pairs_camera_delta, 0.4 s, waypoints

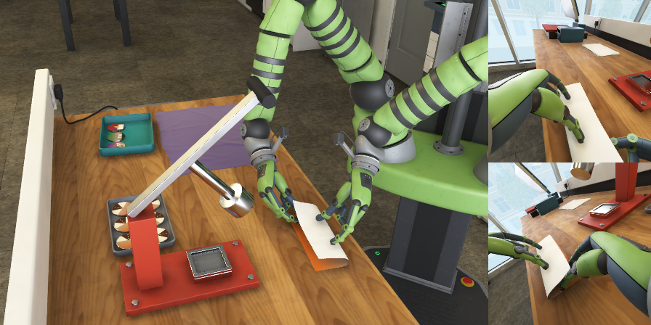R 133 126 1215, 67 75 1, -50 45 -74, 11, tips 15 21 147, 15 61 144, 6 33 81. L 190 148 1135, -56 77 30, -21 -49 85, 48, tips 15 4 144, 15 -86 144, 6 -33 81. Camera 1634, 0 -85 -52

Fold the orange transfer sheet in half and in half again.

R: position x=-5 y=-16 z=+11 rotation rx=+0.3 ry=+3.4 rz=+2.5 grip=+1 thumb thumb_x=-6 thumb_y=-3 thumb_z=-1 index index_x=+0 index_y=+0 index_z=+0 middle middle_x=+1 middle_y=+0 middle_z=+0 | L: position x=-4 y=+20 z=+11 rotation rx=+0.1 ry=-0.2 rz=-0.2 grip=-1 thumb thumb_x=+0 thumb_y=+0 thumb_z=+0 index index_x=+0 index_y=+0 index_z=+0 middle middle_x=+0 middle_y=+0 middle_z=+0
